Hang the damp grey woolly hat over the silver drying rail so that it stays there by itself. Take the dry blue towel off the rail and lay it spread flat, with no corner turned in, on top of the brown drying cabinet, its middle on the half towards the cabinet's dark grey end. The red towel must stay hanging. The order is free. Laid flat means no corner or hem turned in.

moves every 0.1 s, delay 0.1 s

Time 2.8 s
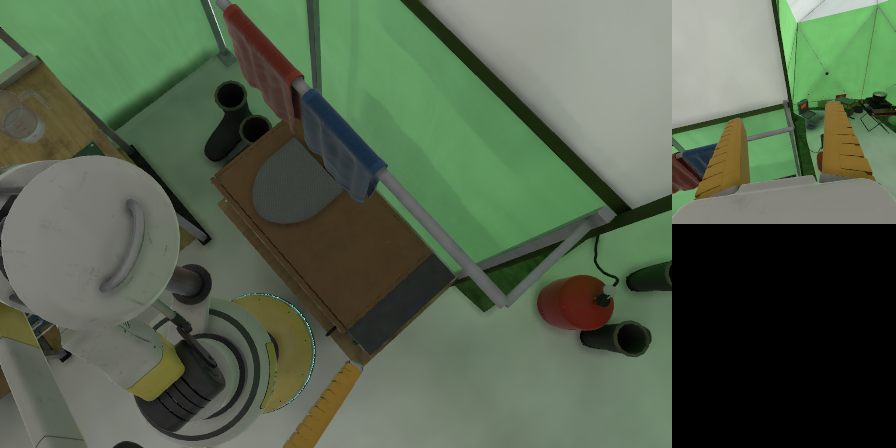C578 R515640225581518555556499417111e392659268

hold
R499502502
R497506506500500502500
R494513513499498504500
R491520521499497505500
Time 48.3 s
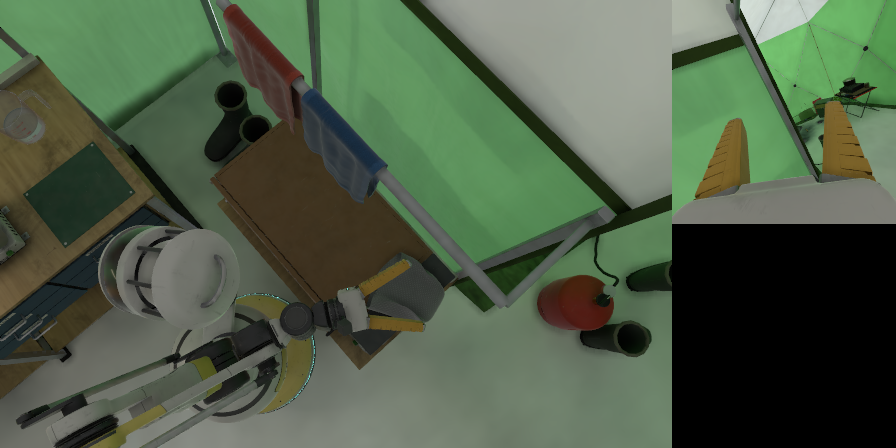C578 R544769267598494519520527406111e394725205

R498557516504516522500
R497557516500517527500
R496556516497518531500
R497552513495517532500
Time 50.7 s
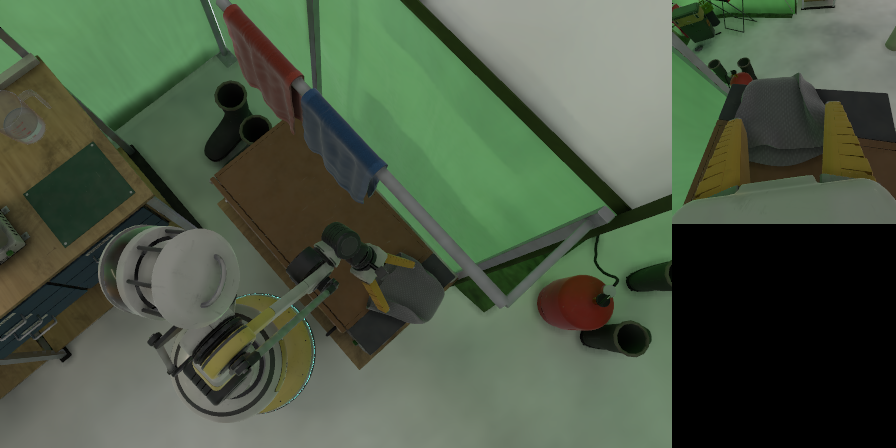C578 R543835276561570463448500415111e449720244

R500505499
hold
hold
hold
hold
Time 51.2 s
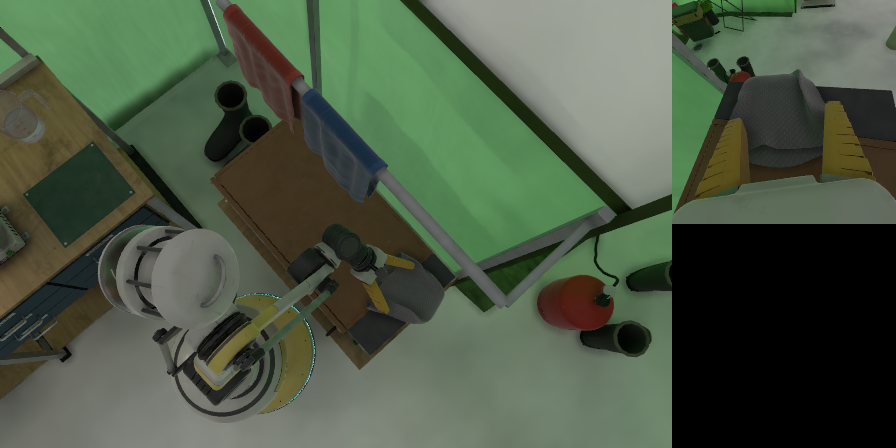C578 R543837275560571463448500415111e451720246

R500502500
R500505500
R500506500
R500506500
R500506500
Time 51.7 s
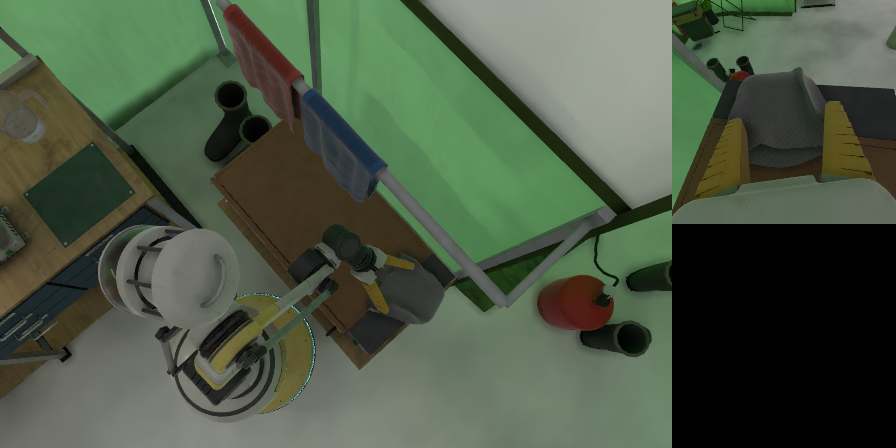C578 R543838275560571463448500415111e452721247

R500507500
R500507500
R500506500
R500500500
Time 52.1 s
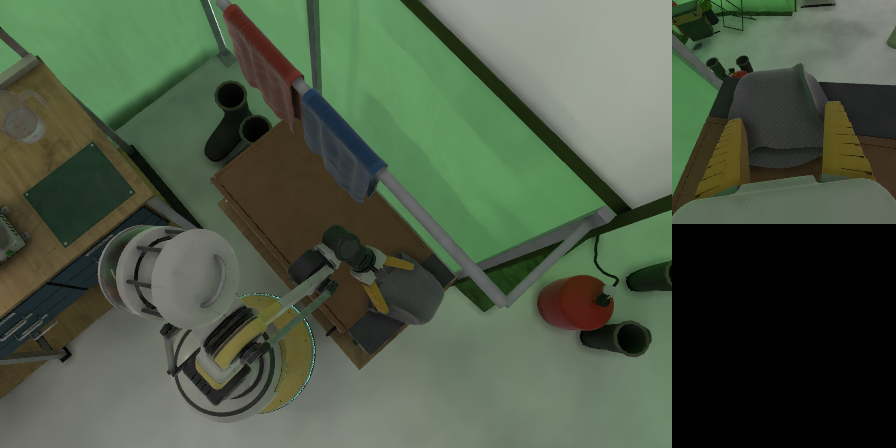C578 R543840275561570463448500415110e454722249

hold
hold
hold
hold
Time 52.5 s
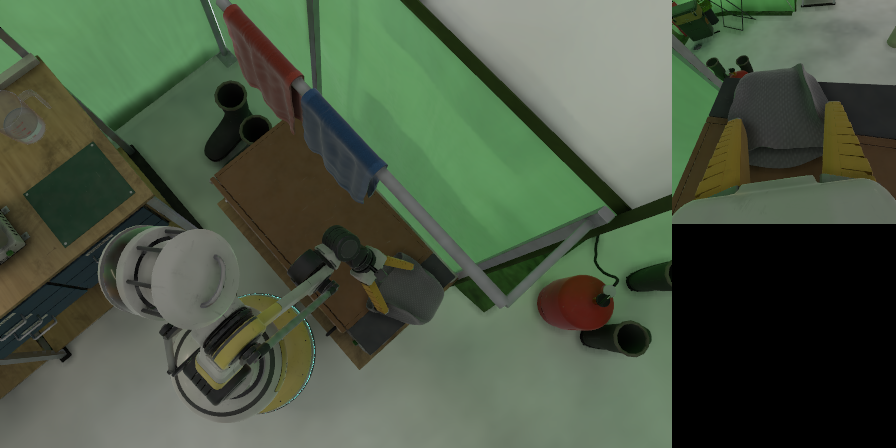C578 R543840275560571463447500415111e453722248

hold
R500501501500500500490
R500501501500500500490
R500502501500499501490
hold
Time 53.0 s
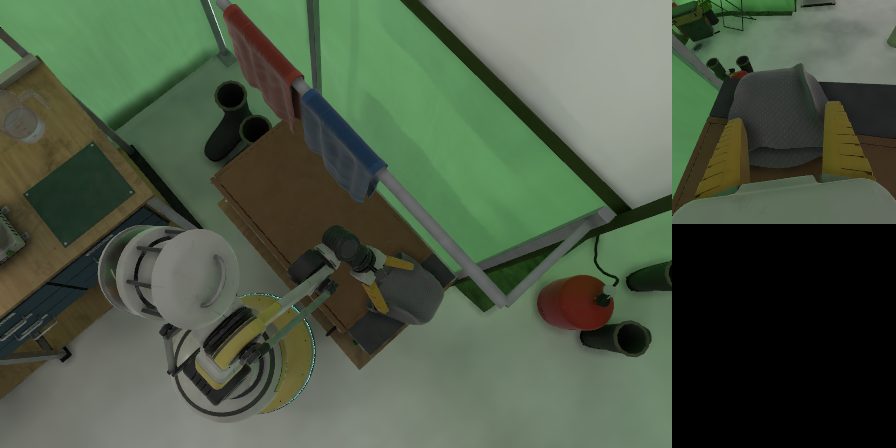C578 R543840275560571463447501415111e453722248

R500502500500500500490
R501503500500500500490
R501502500500500500490
R501502500500500501490
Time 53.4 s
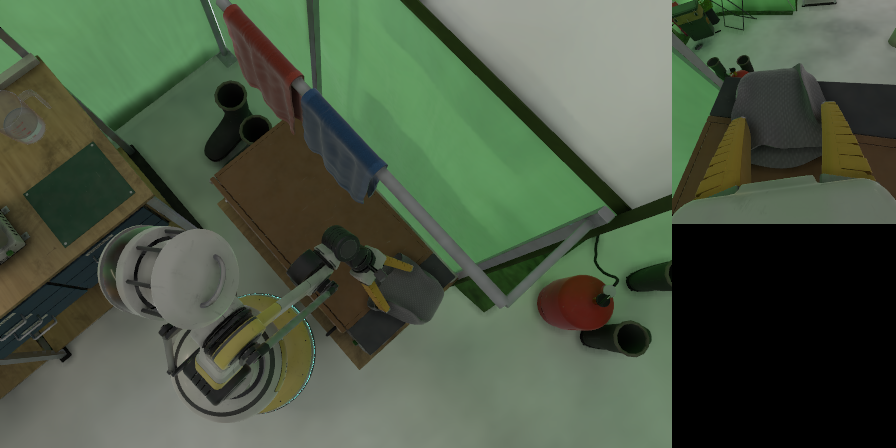C578 R543840276561571464448501415102e453721248

R501503500499500501490
R501503500499500500490
R500503499500500500490
R500503499500500501490
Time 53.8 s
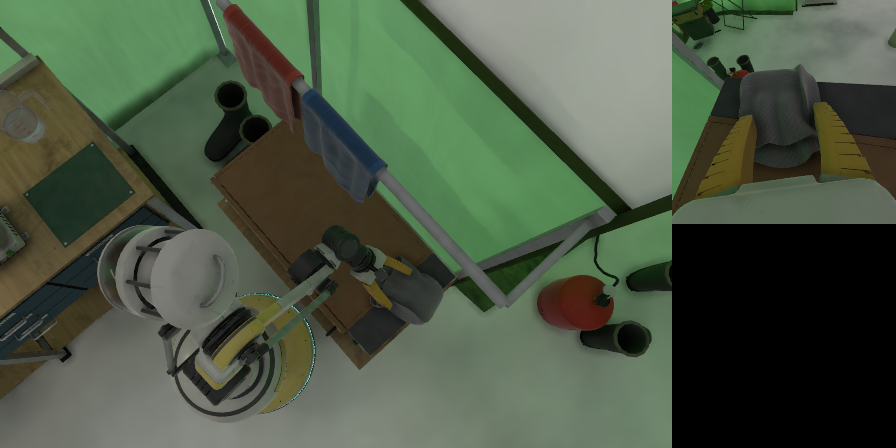C578 R543840276561571464448501415085e453721248

R501503499500500501490
R501503500499500500490
R501503499499501500490
R501502500500501501490
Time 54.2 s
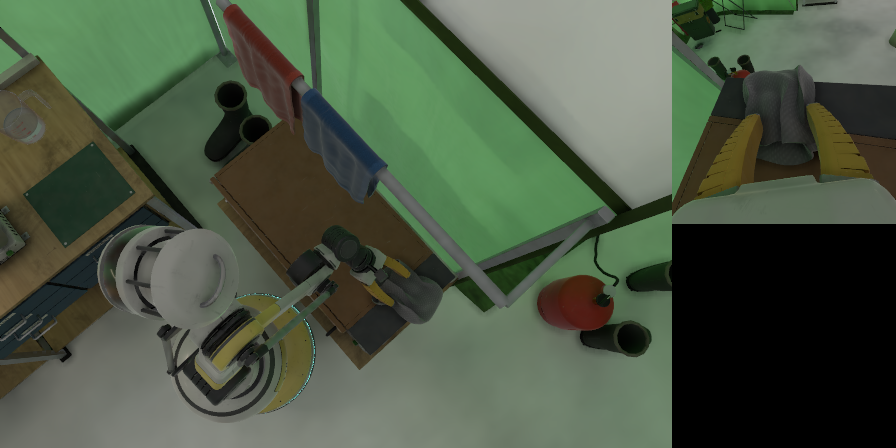C578 R543840276561571464448501414067e453721248

R501503500500500501490
R501503499500500501490
R500502499500500500490
R500502499500500500490
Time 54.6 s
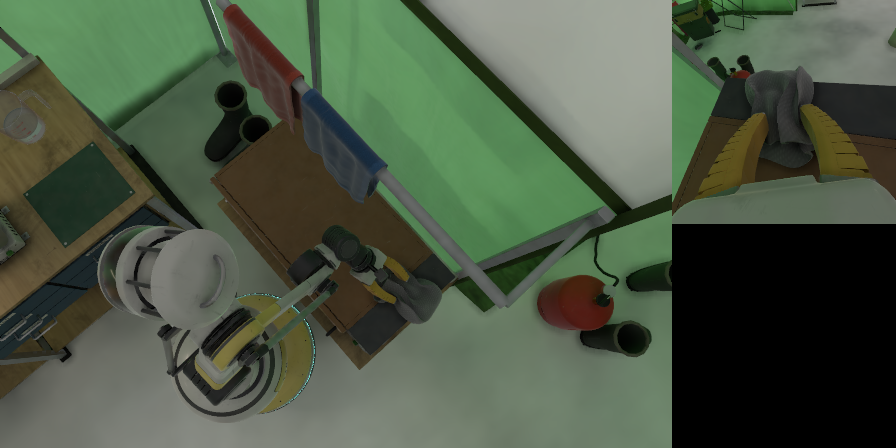C578 R543839276560571464448501415049e453721248

R500502500499500500490
R501503500499500501490
R501503500500500501490
R500502499500500500490
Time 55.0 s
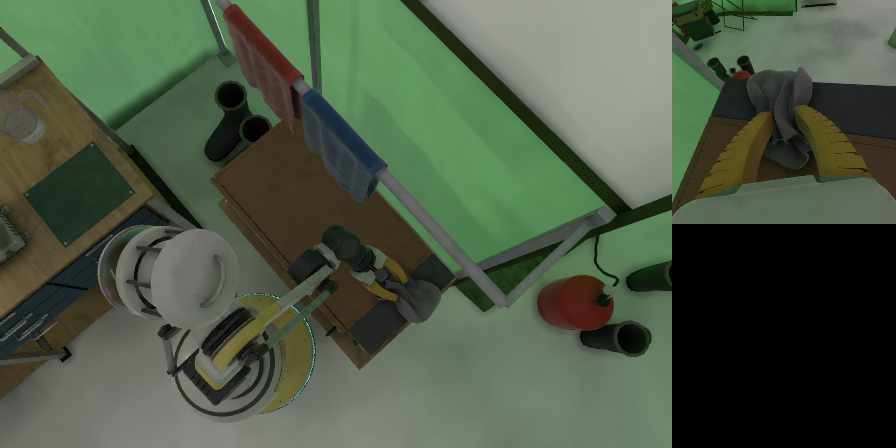C578 R543839276561571463448500415032e453721248

R500502500500500500490
R500502500500500500490
R501502500500500501491
R501502500500500501491
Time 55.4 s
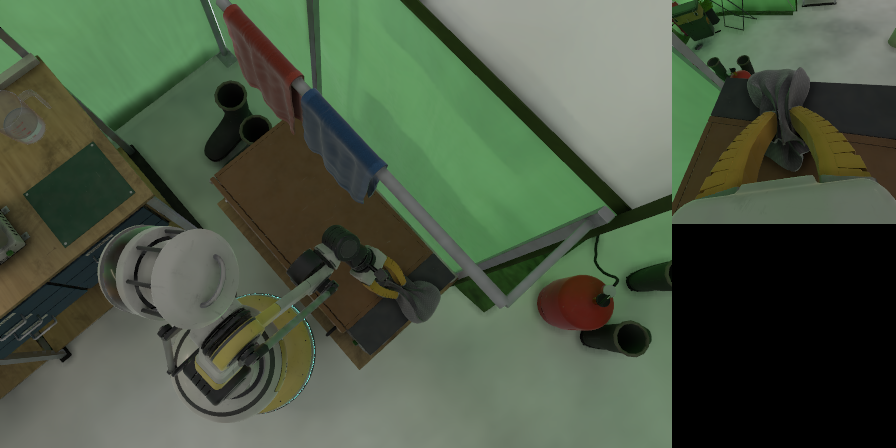C578 R543839276561571464448501415018e453721248

R501502500500500500493
R500502499499500500493
R500502499499500500494
R501503500500500501495
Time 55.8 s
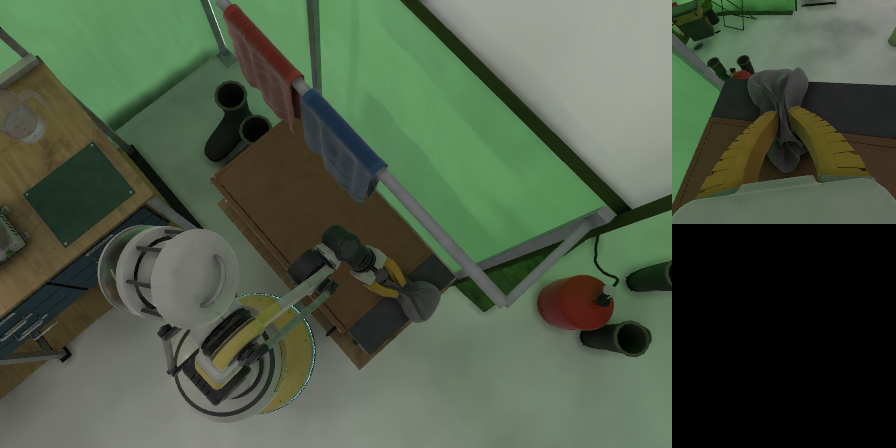C578 R543839276560571463448501415013e453721248

R500502500500500501495
hold
hold
hold
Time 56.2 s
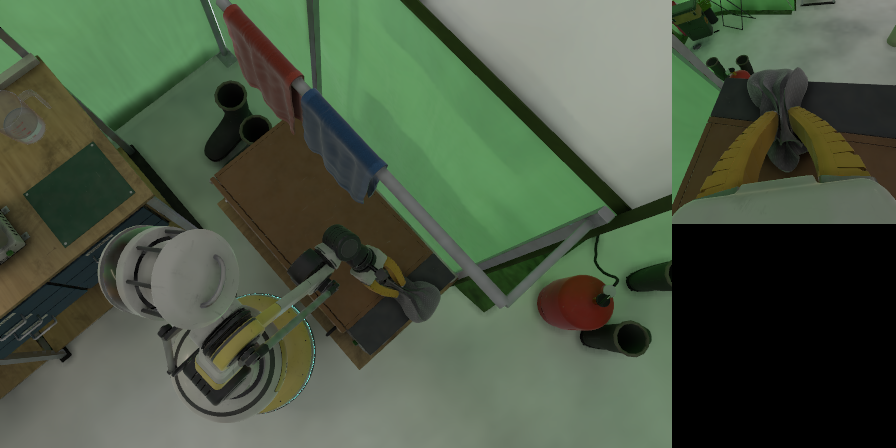C578 R543839276560571463447501415013e453721248

hold
hold
R500498500500499500500
R499495500500498499500
R497488501500497498500
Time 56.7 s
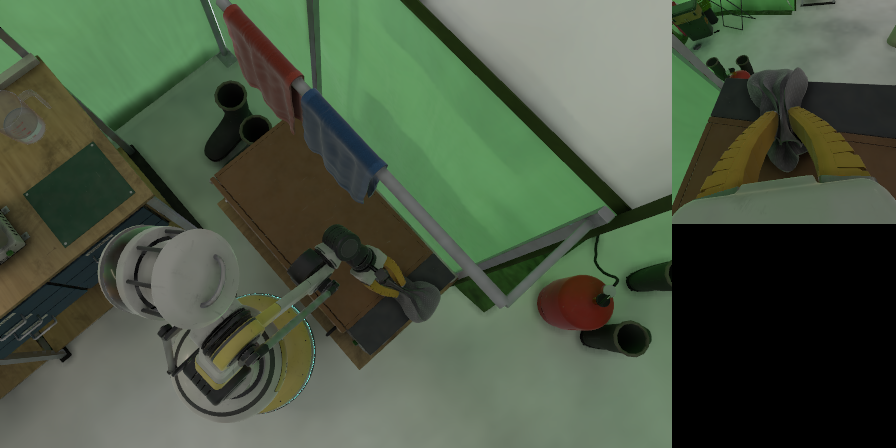C578 R543839276560571463447501415012e453721247

R495481502500497497500
R492473503500495495500
R491468503501493492500
R489463502502490488500
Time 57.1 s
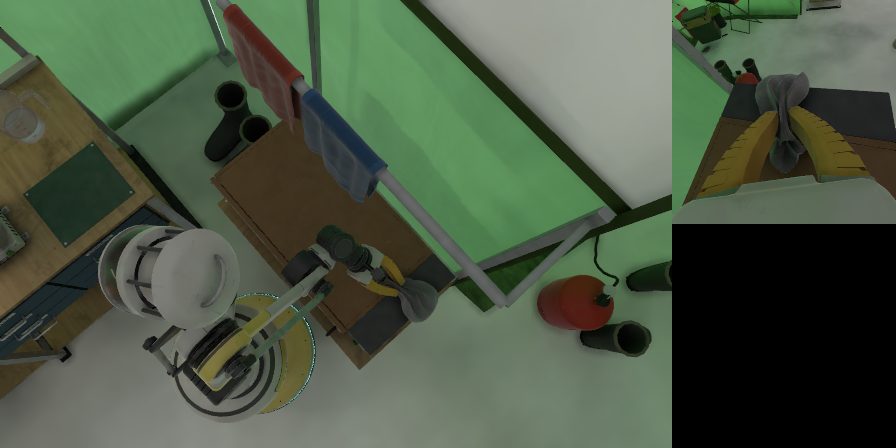C578 R541832276564569466451503413012e446719242

R488460501504488485500
R487458500505486481500
R486457500505484479500
R486454499506482477500
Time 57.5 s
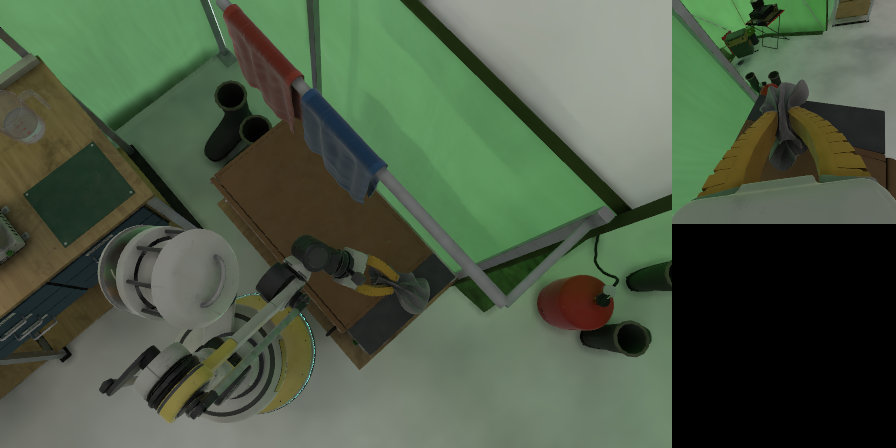C578 R537816277580556481466516407012e431716226

R487453497506482476500
R490453496505482476500
R492452496504482476500
R494451494502483477500
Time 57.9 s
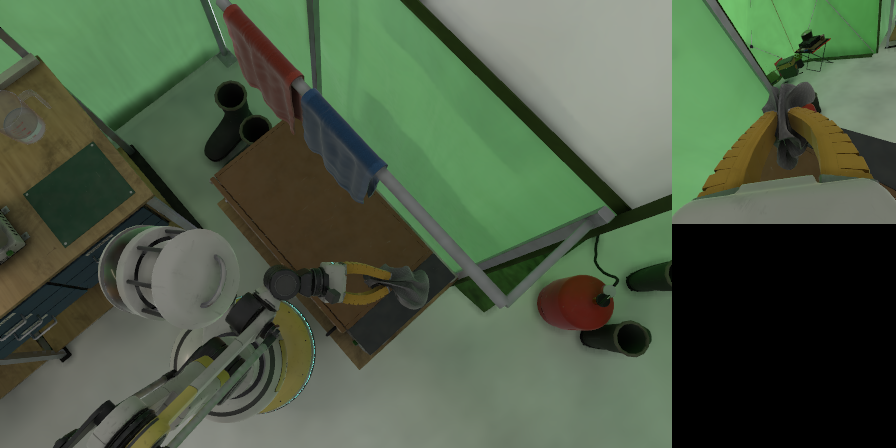C578 R531797276595529506497529404012e412720204

R496450493500484479500
R496449492497484482500
R495451492494485486500
R495452493490486491500
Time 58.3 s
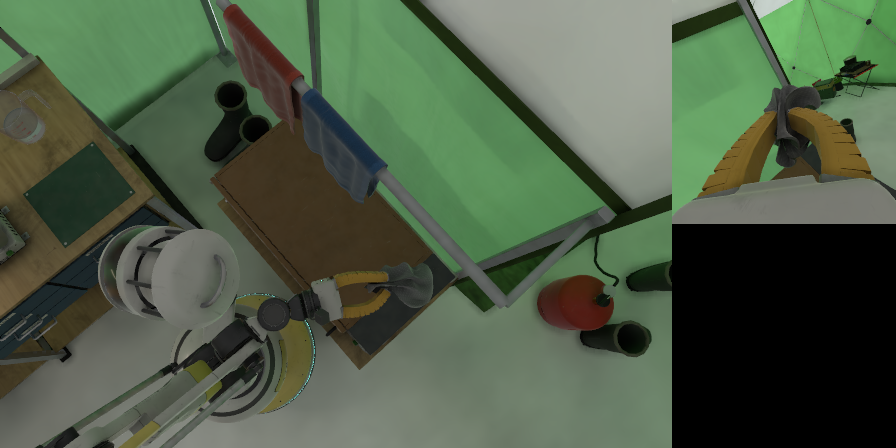C578 R530776273596504528526527407012e389732191

R494453494488487494500
R493457495488489499500
R493467497488491503500
R492470501488492505500
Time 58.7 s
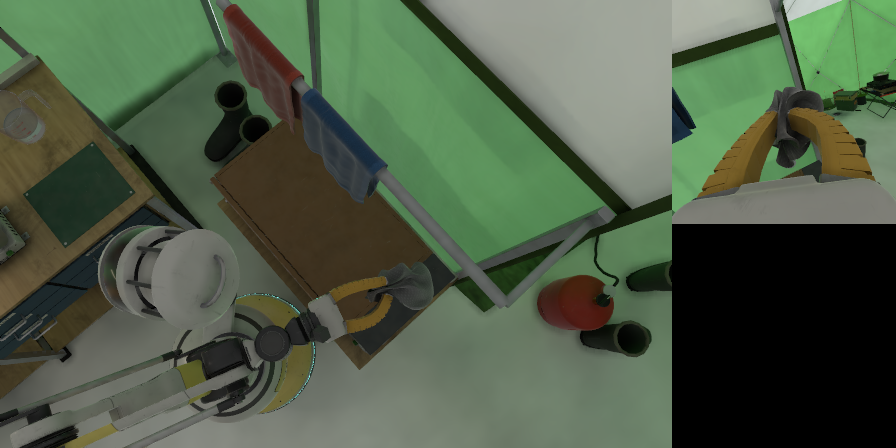C578 R528757269590502545544511411012e366746200

R492465498487491509500
R491459497484490514500
R492460496483490517500
R493465496485490518500
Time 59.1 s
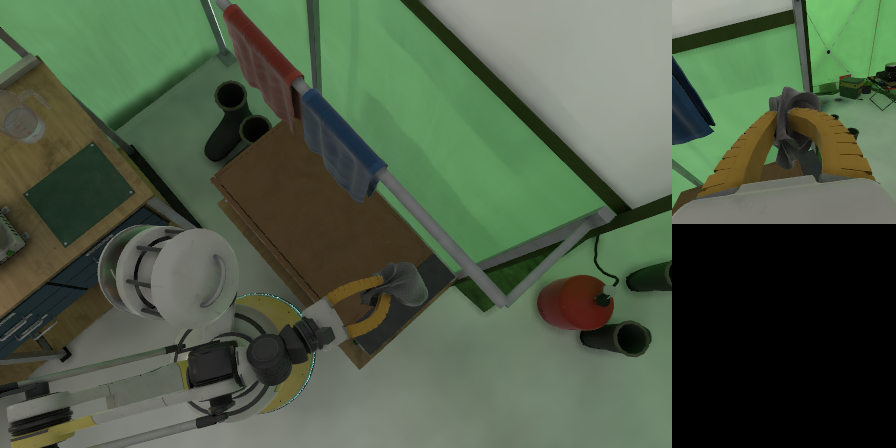C578 R524743269582524552554502416011e364745209

R494475497489493514500
R496483497492495510500
R498491498496497505500
hold
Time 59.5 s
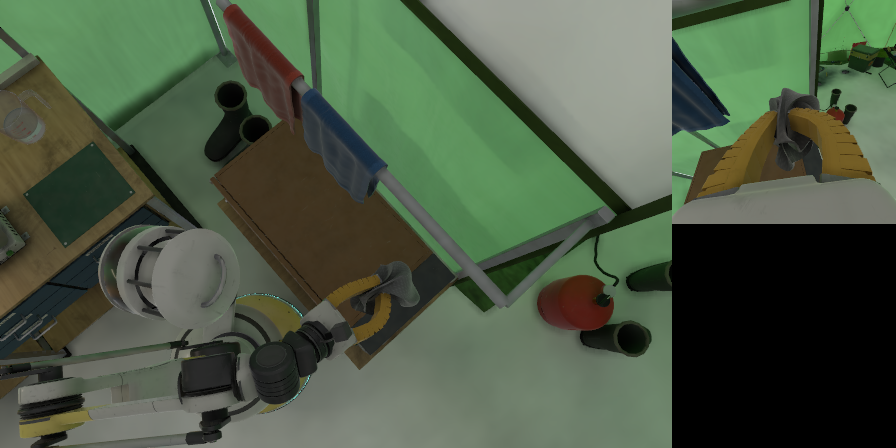C578 R521732267569548554562500421011e373735216

hold
hold
hold
R500500500499499500500
R500500500
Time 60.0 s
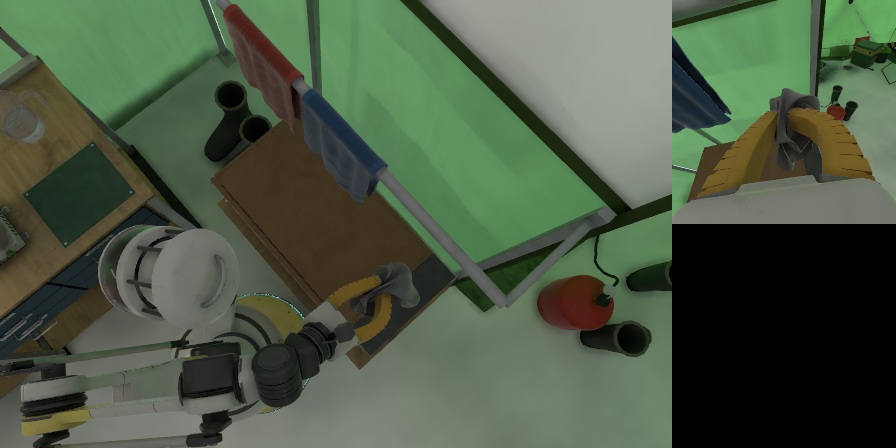C578 R521731267568550554562500422011e375735217

hold
hold
hold
R500495500499500499500
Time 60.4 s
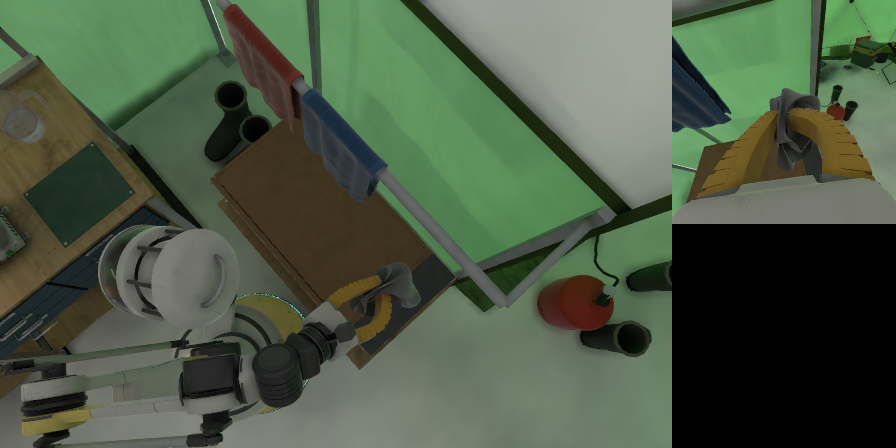C578 R521731267567550554563500422011e375734217

R500488500
R499478501500499498500
R499468501501499498500
R499459501502499497500
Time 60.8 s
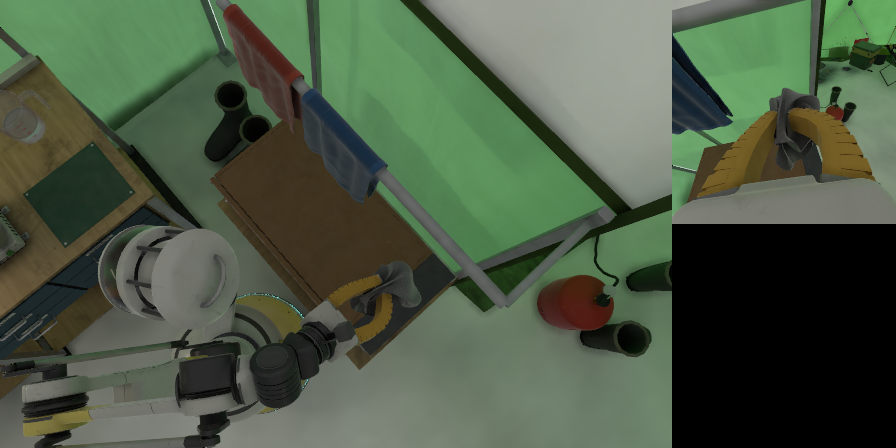C578 R521726267568550554563499422011e376733217

R499453500502499497500
R499449500502499496500
R498449501503499496500
R499448502504499495500
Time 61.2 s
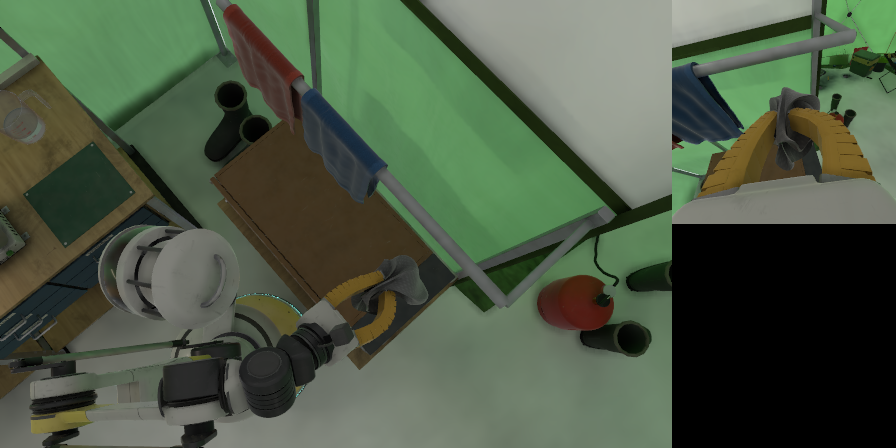C578 R520708267569546556563499422011e382729219

R500448502505498494500
R502448503507498491500
R503449505509498489500
R503449506510498487500
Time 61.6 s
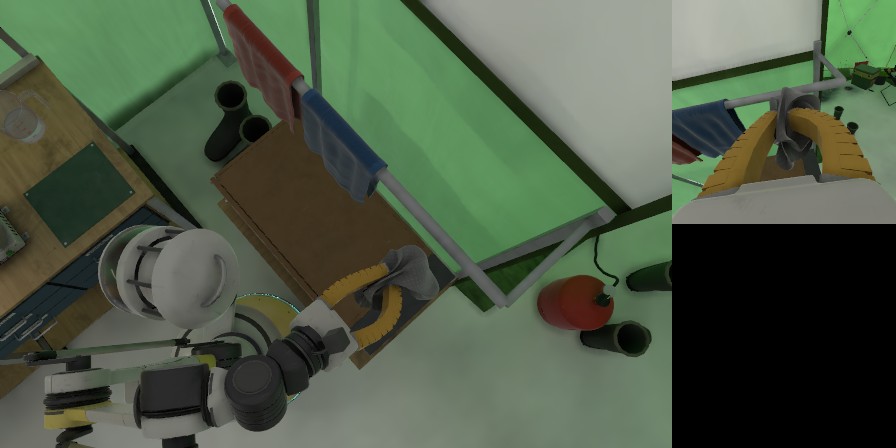C578 R520687268571538559564500423011e390725221

R504450507511498486500
R507452509512498486500
R511458511511498487500
R516466516509498488500
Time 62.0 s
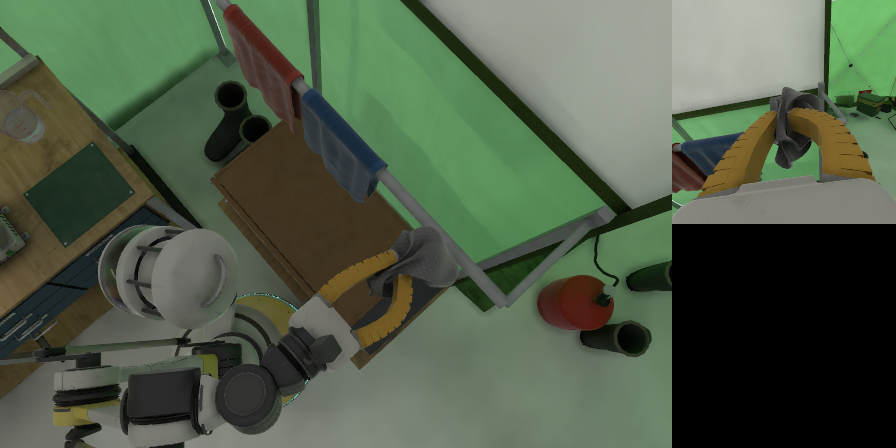C578 R522667271574517565566499425011e395723222

R521477519508498491500
R525486523506499494500
R528493525504500496500
R526500524503500497500
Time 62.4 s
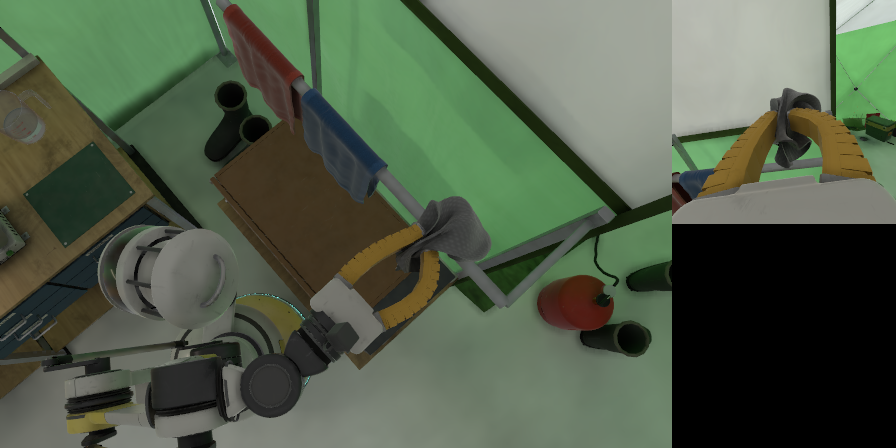C578 R530656278574501567567498426011e402720220

R522506520
R516513513502500499500
R510519508501501500500
R504524504
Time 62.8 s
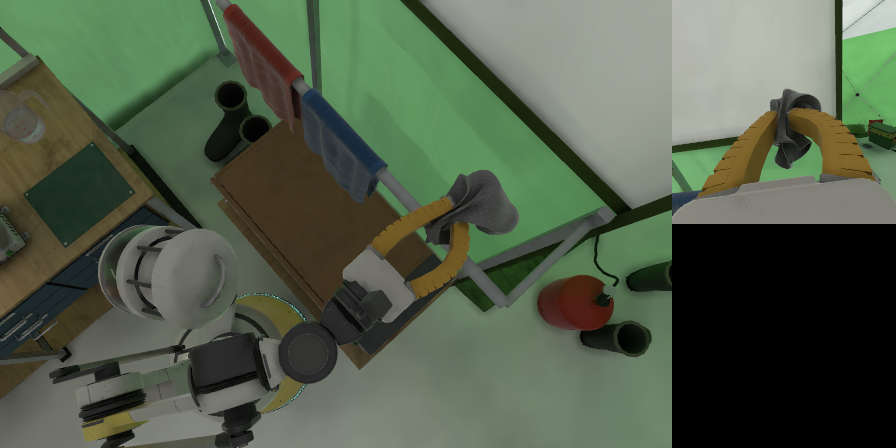C578 R540658287574497567567498426011e407719218

R502528502
R501530501
R500529500
R500526500
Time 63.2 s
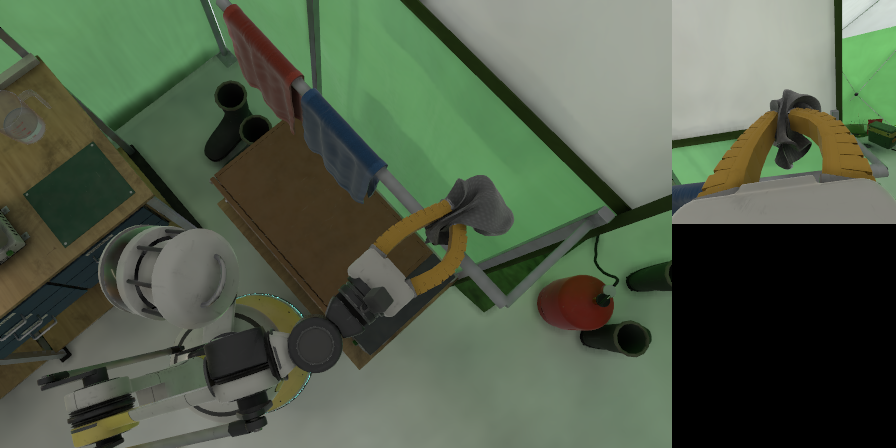C578 R541669288575496566566498425011e401721216

R501522500
R501516500
R500510500
hold
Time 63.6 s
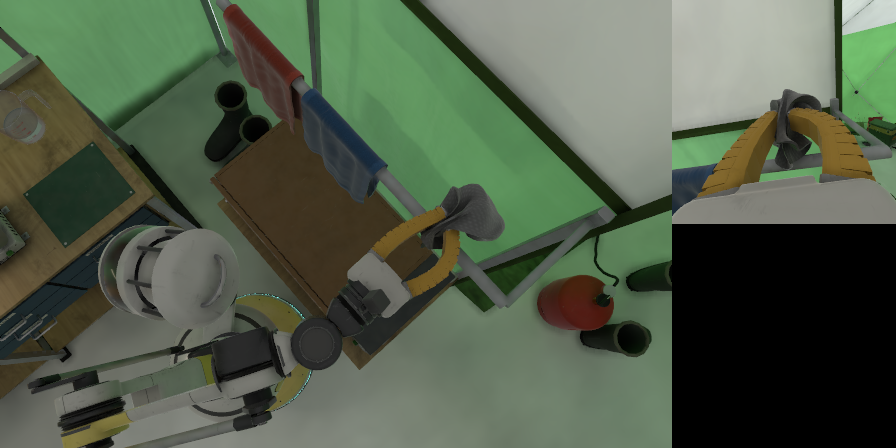C578 R541678288575496566566498425011e397722215

R500502500
hold
R500500500
R500499500501500500500
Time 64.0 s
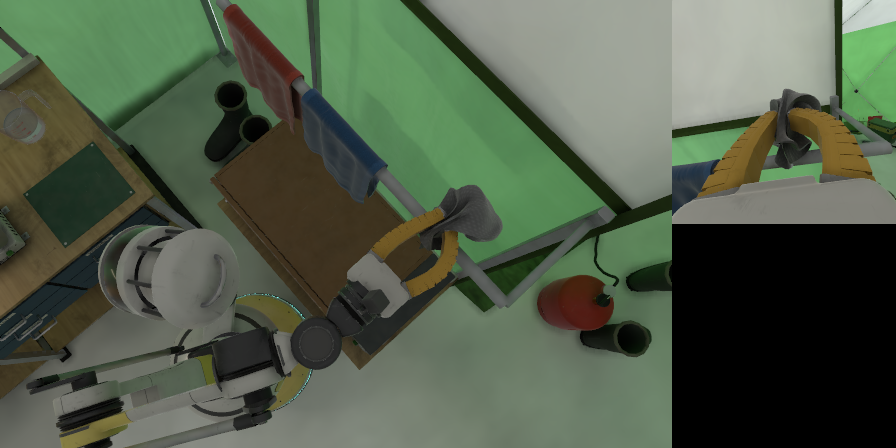C578 R541679288575497566566498425011e396723214

hold
R500500500
hold
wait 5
R499502500502500500500
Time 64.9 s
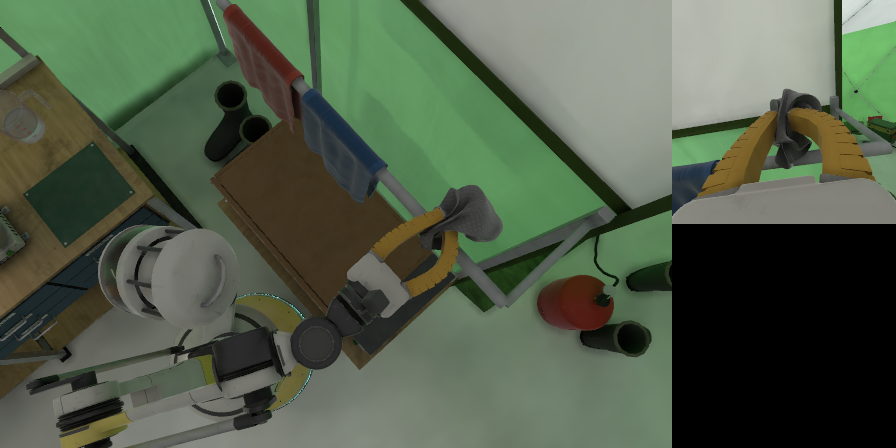C578 R541679288575497566566498425011e396723214

R498505499
R497510497503499498500
R496514495504499497500
R495517494505500497500
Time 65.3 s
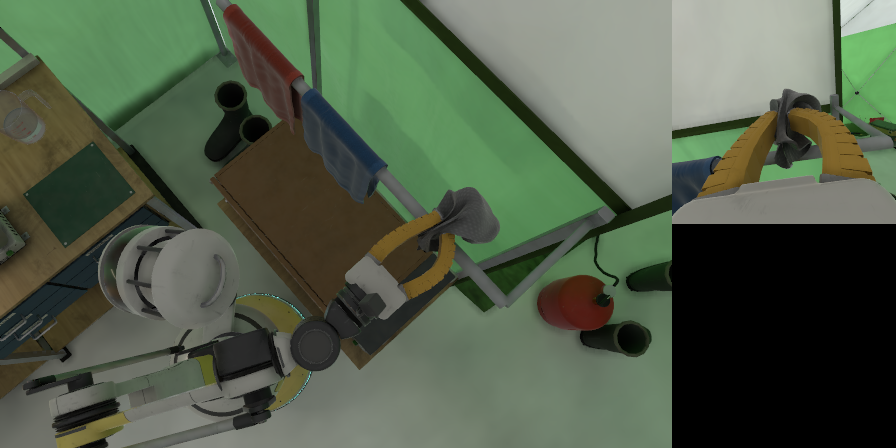C578 R540682287575493566566499425011e394724214

R494518495505500497500
R494517495505500496500
R494516494505500496500
R494514494505500496500
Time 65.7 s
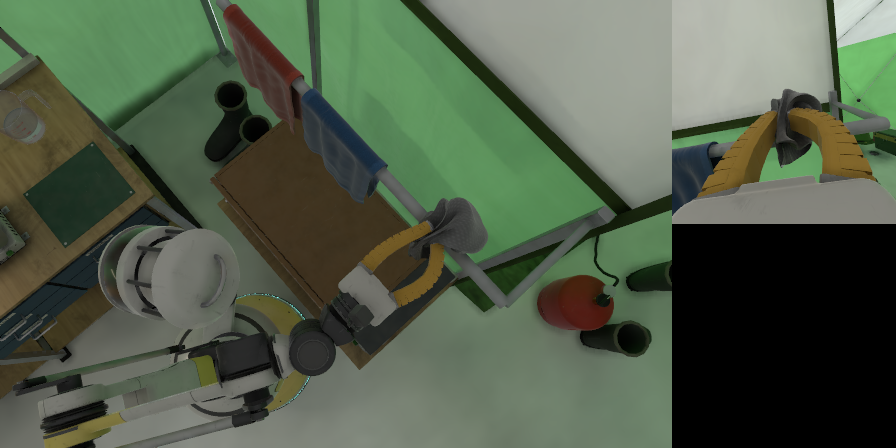C578 R538689285574484565566501425011e388727213

R493513494505500495500
R494513495506500495500
R494513495506500494500
R496513497505500495500
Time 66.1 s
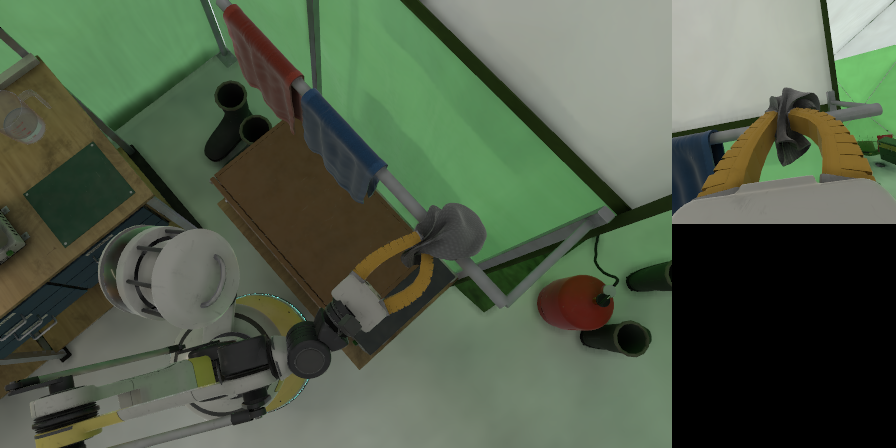C578 R535695282573474564566501425011e383730212

R497513498504500496500
R498512499504499496500
R499511499504499496500
R500509499503500497500
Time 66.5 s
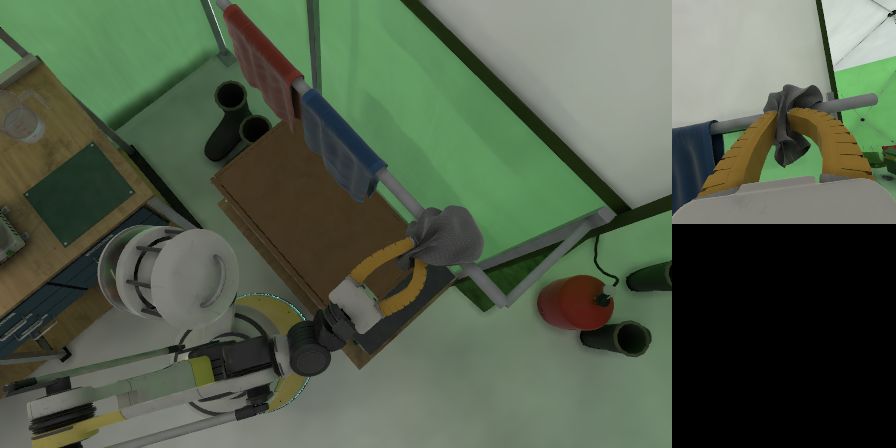C578 R534700281570465562566501425011e381731212

R499506500502500499500
R499503500
hold
hold
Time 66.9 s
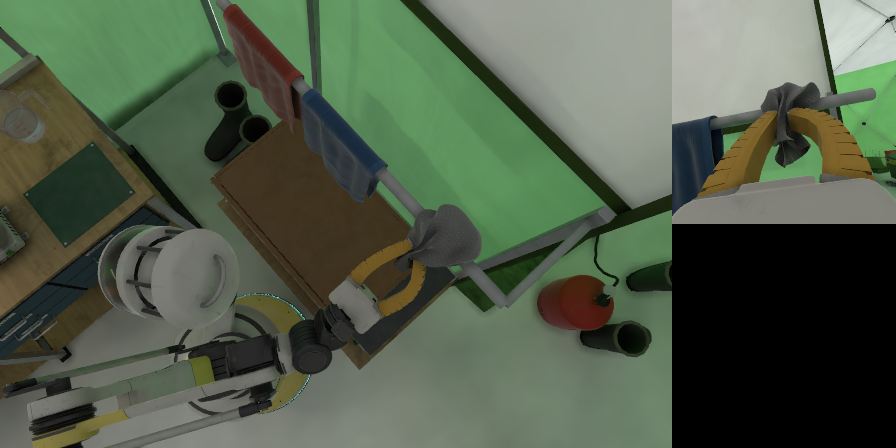C578 R534702281570463561566501425011e381731211

hold
R500500500501500500500
hold
hold
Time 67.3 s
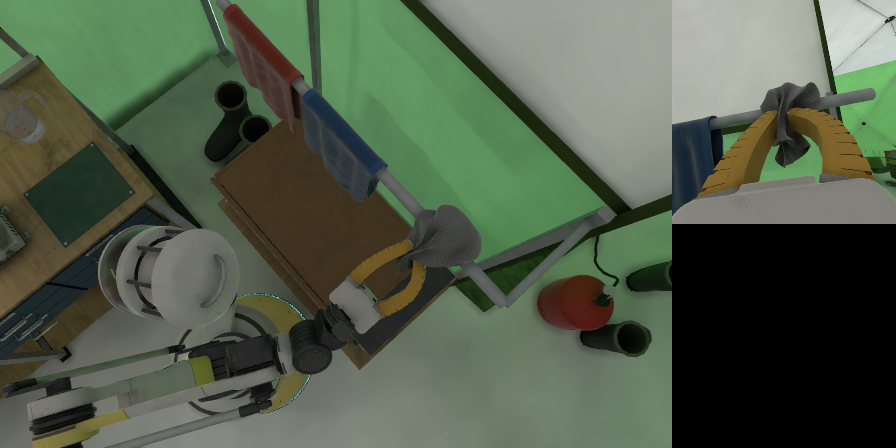C578 R534702281570462561566501425011e381731211

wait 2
R501498501500499500500
R501497501
R501496501
R501496501500500499500
